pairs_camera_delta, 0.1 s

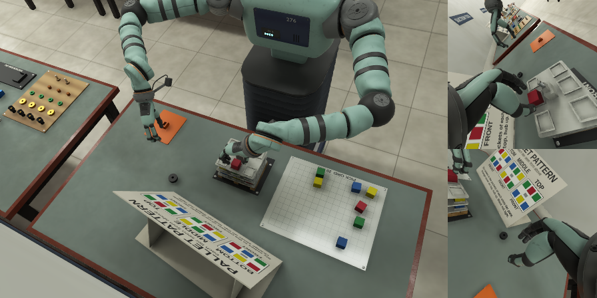R -211 -56 1103, 25 55 79, -12 83 -54, 38, tips 12 13 105, 18 64 105, 3 64 105. L 39 36 1035, 9 52 85, 97 14 -18, 35, tips 13 -16 104, 18 -65 105, 3 -63 105. Base. Camera 1008, -11 -55 -83

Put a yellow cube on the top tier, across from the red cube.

R: position x=+0 y=+0 z=+0 rotation rx=+0.1 ry=-0.1 rz=+0.0 grip=+1 thumb thumb_x=+0 thumb_y=+0 thumb_z=+0 index index_x=+0 index_y=+0 index_z=+0 | L: position x=+19 y=-2 z=-18 rotation rx=-0.4 ry=+0.5 rz=+0.5 grip=+3 thumb thumb_x=+0 thumb_y=+2 thumb_z=+0 index index_x=+0 index_y=-1 index_z=+0 middle middle_x=+0 middle_y=-1 middle_z=+0 | base forward=+0 left=+0 turn_left=+0.0
